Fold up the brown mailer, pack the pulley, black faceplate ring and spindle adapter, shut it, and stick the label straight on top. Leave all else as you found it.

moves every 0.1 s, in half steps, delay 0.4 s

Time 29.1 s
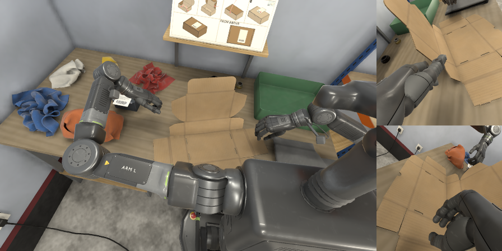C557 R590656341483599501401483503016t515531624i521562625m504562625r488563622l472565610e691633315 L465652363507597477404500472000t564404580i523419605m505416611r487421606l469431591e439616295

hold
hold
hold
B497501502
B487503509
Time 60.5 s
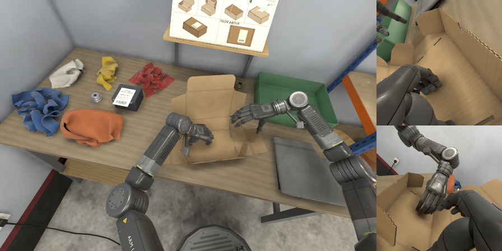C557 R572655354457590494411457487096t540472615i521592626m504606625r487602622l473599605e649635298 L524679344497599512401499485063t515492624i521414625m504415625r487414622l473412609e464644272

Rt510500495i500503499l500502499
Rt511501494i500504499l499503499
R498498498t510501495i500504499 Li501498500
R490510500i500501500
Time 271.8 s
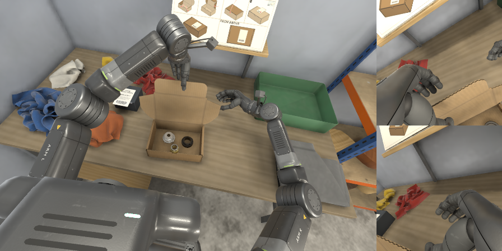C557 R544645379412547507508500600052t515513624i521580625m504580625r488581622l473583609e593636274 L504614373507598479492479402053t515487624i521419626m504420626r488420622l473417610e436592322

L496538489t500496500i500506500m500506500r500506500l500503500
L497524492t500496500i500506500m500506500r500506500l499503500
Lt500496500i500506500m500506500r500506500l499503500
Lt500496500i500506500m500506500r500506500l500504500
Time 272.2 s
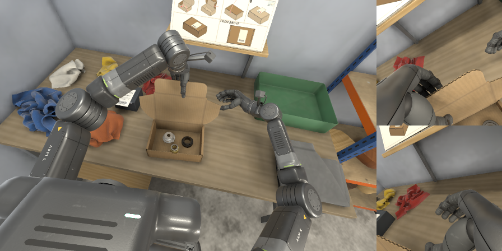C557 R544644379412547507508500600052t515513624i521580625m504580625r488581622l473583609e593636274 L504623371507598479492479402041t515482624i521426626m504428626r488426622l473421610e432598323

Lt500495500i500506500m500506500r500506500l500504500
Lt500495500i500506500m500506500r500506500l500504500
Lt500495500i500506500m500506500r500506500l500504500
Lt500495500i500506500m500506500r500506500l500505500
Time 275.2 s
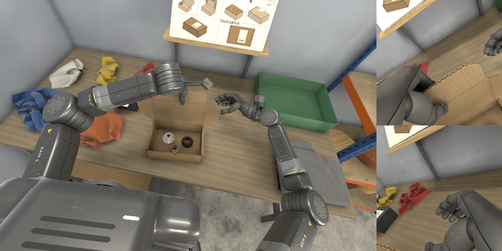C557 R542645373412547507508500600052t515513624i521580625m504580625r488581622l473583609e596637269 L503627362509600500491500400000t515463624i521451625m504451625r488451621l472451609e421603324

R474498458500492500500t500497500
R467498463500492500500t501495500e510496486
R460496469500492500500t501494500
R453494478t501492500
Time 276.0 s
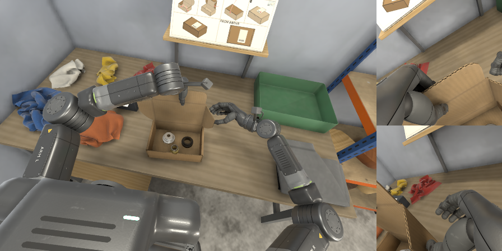C557 R535644358412547502502500600048t514517624i521580625m504580625r488581622l473583609e602637260 L503627362509600500491500400000t515463624i521451625m504451625r488451621l472451609e421603324

R461486523500518500500t503500500
R475490517t504502500
R489492506t504504500
R498496500500502500500t504505500 Lr501505498l501501499
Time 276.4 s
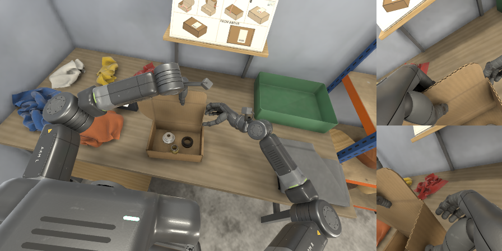C557 R526643357412547501501500600055t513510625i521580625m504580625r488581622l473583609e601637263 L503627362509600500491500400000t515463624i521451625m504451625r488451621l472451609e421603324

R498496498t503506500
Rt503506500
Rt503506500
Rt503506500
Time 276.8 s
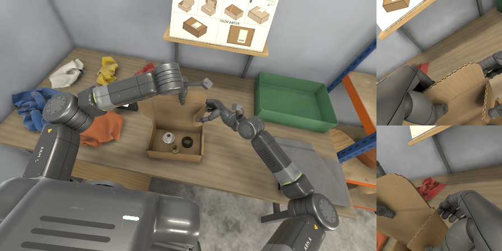C557 R520642361412547508509500600058t514508625i521580625m504580625r488581622l473583609e600635266 L503627363509600500491500400000t515463624i521451625m504451625r488451621l471451609e421603324

Rt502506499
Rt502506499
hold
Rt501505500
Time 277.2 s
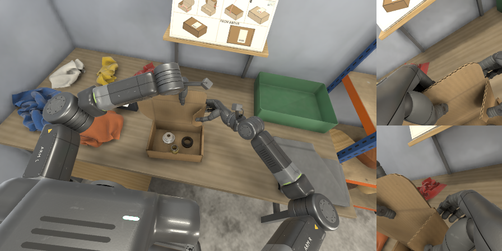C557 R520642361412547508509500600055t515510625i521580625m504580625r488581622l473583609e600635266 L503627363509600500491500400000t515463624i521451625m504451625r488451621l472451609e421603324

Rt500502500i500497500m500497500r500497500l500497500
R498496498501502506500t499500500i500495500m500495500r500495500l500495500
R496492499502502512500i500495500r500495500
R493492497501502516500i500495500m500495500r500495500l500495500
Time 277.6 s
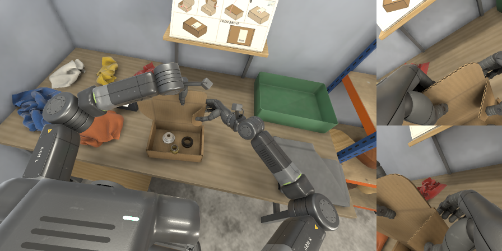C557 R520642361412547508509500600053t516513624i521580625m504580625r488581622l473583609e600635266 L503627363509600500491500400000t515463624i521451625m504451625r488451621l472451609e421603324

R494490499501502516500i500495500m500495500r500495500l500495500
R493490497502502514500i500495500m500495500r500495500
R493490497502502514500i500495500m500495500r500495500l500495500
R491490497503502516500i500495500m500495500r500495500l500495500
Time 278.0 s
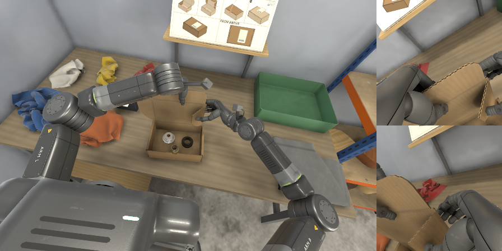C557 R520641361410544509510500599049t515512624i521576626m504576625r488577622l473578609e600636265 L503627363509600500491500400000t515463624i521451625m504451625r488451621l472451609e421603324

R491490497501502516500i500494500m500495500r500495500l500495500 Lr501506497l501501500
R491492497501502516500i500494500m500495500r500495500l500495500e499508496
R491490497501504516500i500494500m500495500r500495500l500495500e499508496
R493492497502504514500i500494500m500495500r500495500l500495500
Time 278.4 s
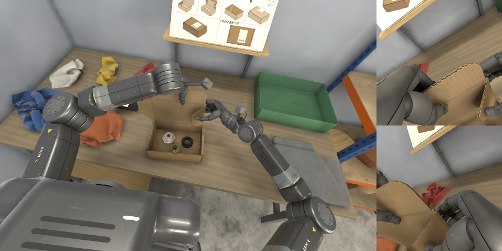C557 R519639361407534511511500599044t514512624i521570626m504570625r488571622l473573609e599639264 L503627363509600500491500400000t515463624i521451625m504451625r488451621l472451609e421603324

R493492497502502512500i500494500m500495500r500494500l500495500
R494494499501500508500i500494500m500495500r500494500l500495500
Ri500494500m500495500r500494500l500495500
Ri500494500m500495500r500494500l500495500
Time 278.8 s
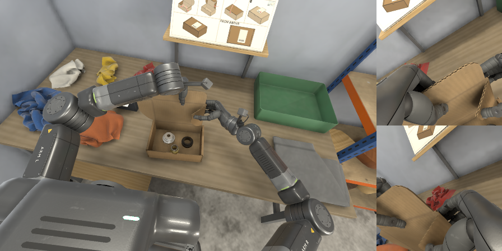C557 R518638360404525512513500599038t514512624i521564626m504565625r488565622l473568609e599641263 L503627363509600500491500400000t515463624i521451625m504451625r488451621l472451609e421603324

Ri500494500m500495500r500494500l500495500
Ri500498499m500495500l500495500
Rt501506501i500497499m500497500r500498499l500495500
Rt501513500i499494498m500499499r500497499l500494500
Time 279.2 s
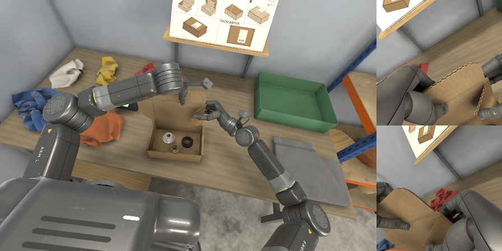C557 R517636360402517513514500599030t514512624i521556626m504558625r488557622l473561609e598643262 L503627363509600500491500400000t515463624i521451625m504451625r488451621l472451609e421603324

Rt502519498i499493497m500499498
R497498496t502520496i499491496m500497497r500497498l501498499
Rt501514497i499491496m500498498r501495498l502496499
Rt500512498i499488495m500494499
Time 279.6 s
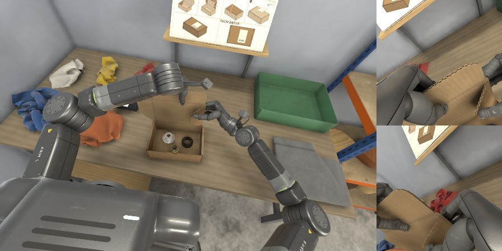C557 R517636361402517514514500599027t514511624i521552626m504554626r488554623l473555609e598643262 L503627362509600499491500400000t515463624i521451625m504451625r488451621l472451609e421603324

Rr500497499l501498499 Li498515493m501506497
Rr500498499l501498499
Rt499508498m500498500r500497499l501498499
L496506503t502478492i499510496m500505498r501504498
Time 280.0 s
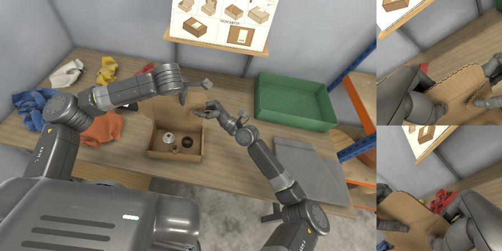C557 R517636361403517514514500599007t516528622i521549625m504552623r488551621l473552609e598643263 L503627362509600499491500400000t515464624i521452625m504451625r488452621l472452609e421603324

Rl501498499 Lt501493498i500503499m500501499r500501499
L496504501t500501500i501499500m500499500r500499500l500499500
Lt500501500m500498500r500498500l500498500
Rt499511498m500494498 L496502499t500501499i501495501m500497500r500497500l500497500
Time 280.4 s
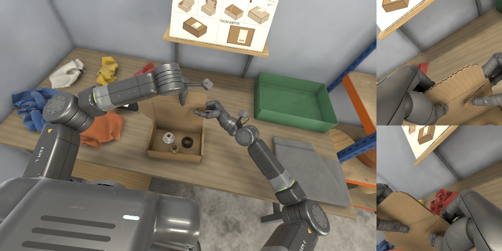C557 R517636361403517514514500599005t515529623i520548625m504550625r487550621l473550609e598643263 L503627362509600499490500400000t515464624i520452625m504451625r488452621l472452609e422603324

Lt500500499i500496500m500497500r500497500l500497500
L498496498t500503499i500488500m500492500r500492500l499493500
Lt500509499i501480499m500486500r500491500l499486501
L497494496t500516499i500477499m500482500r500486500l500482501
Rm501494497l500499500 Lt500517500i500481500m500480500r500484501l500479500
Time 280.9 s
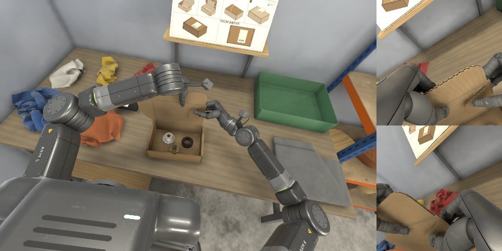C557 R517636361402517514514500599005t515529623i520548625m504549625r488549621l473550609e598643262 L503627362509600499491500400002t515468625i521453624m504450625r488450621l472450609e422604324

L497494496t500514500i500484501r500481501l501483500
Lt500506501m500489501r500486501l501487499
L497494496t500501501r500490500l501493499
Rt499512497i500492497m501493497l500498499 Lm500497500
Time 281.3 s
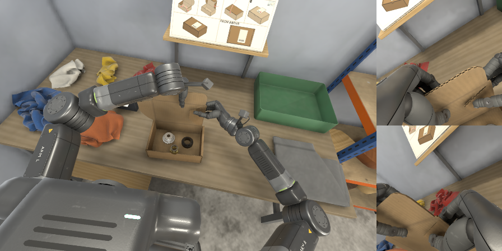C557 R517636361402517514514500599004t515528624i520547624m503548625r488549621l473550609e598643262 L503627362509600499491500400019t515473624i521440624m504440625r488442621l471440610e422603324

L486494499500500498500
L446494504500498490500t500499500l500499500e442508496
Ri498493497m501493495 L404492507498498480500e390522487
L377492508497500474500e366532475
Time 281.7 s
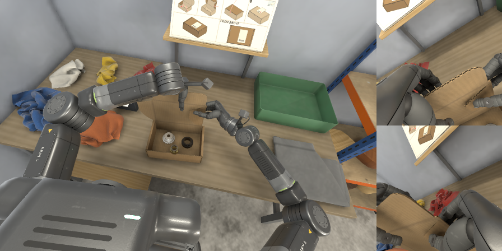C557 R517636360402517513514500599004t515528624i520547624m504548625r488549621l472550609e598643262 L503626362509600499491500400053t515489624i521421625m504421625r488422622l472420610e422603324

L376490510497502472500e365538463
L380492511497500472500e374538454
L382494513497500470500e382538444
L398498518496500466500e398538441
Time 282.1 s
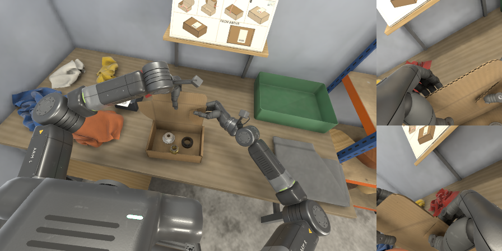C557 R518636360402517513514500599004t515528624i522546624m505547625r488549621l472549609e598643262 L494626362515599499492500400052t515487625i521420625m504420625r488419622l472417609e411605323

Rt498513496m499493496r500499500l501499500 L413500524495500462500
L434504528497500460500
L451504531497500460500
L467506532497500460500
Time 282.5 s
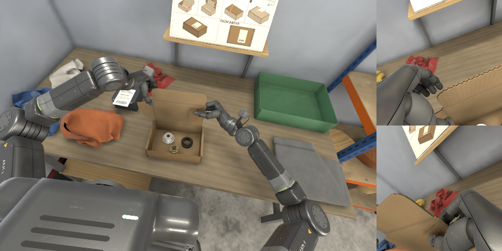C557 R517636360402517513514500599004t515528624i520546624m506547624r488549621l472549608e598643262 L471624365534594497492500400052t515487625i521420625m504420625r488419622l472417609e385612314

Ri500494498 L479510532497500460500
L487514531497500458500
L490522532495500458500
L495538531495500460500
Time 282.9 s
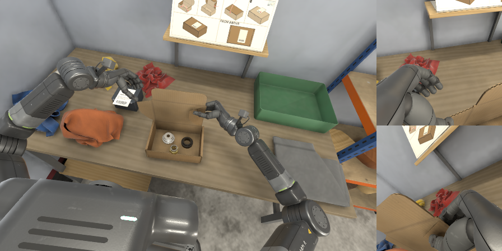C557 R517636360402517513514500599004t514528624i520546624m503547624r487549621l472549609e598643262 L458624369555583496491500400052t515487625i521420625m504420625r488419622l472417609e371619303

L503560526498500464500
L512584510500498476500
L518592497e501540486
L515560491
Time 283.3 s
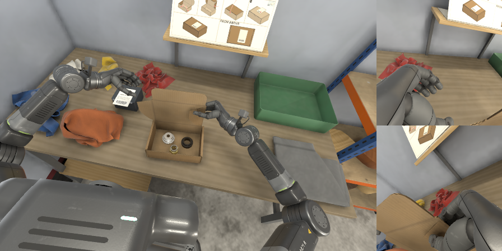C557 R517636360402517513514500599004t514528624i521546624m503547624r487549621l472549609e598643262 L455627377578562493491500400052t515487625i521420625m504420625r488419622l472417609e368627299

L507522495500500500500
hold
hold
hold
